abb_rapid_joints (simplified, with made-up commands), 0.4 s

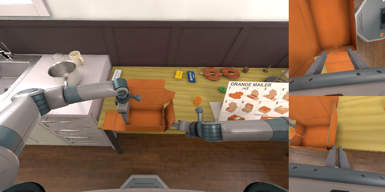R joints 53 56 -103 133 11 -56 107, 450 -180 896, 48 32 -81, -3 -92 -38, 10. L joints 59 30 -86 103 61 -85 -19, 529 110 884, 2 0 -100, -100 4 -2, 77. Torso joints 867. Base. Head 0 52. Camera 125 -2 1586, 62 0 -79, 0 -100 0
T_ROB_R: MoveAbsJ [53.0,56.3,-102.8,132.6,10.5,-55.8,107.3], v10, fine, tool0;
T_ROB_R: g_MoveTo 10.0;
T_ROB_L: MoveAbsJ [59.2,29.9,-85.8,103.4,60.7,-84.6,-18.5], v10, fine, tool0;
T_ROB_L: g_MoveTo 76.8;
Set_torso [867.2];
Set_base [0.0,0.0,0.0];
Set_head [0.0,51.9];

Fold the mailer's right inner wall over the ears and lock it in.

T_ROB_R: MoveAbsJ [68.9,50.3,-108.5,121.2,50.0,-42.5,88.3], v200, fine, tool0;
T_ROB_R: g_MoveTo 61.8;
T_ROB_L: MoveAbsJ [58.3,29.7,-86.3,101.7,60.4,-83.5,-19.6], v20, fine, tool0;
T_ROB_L: g_MoveTo 79.3;
Set_base [-0.1,0.0,0.0];
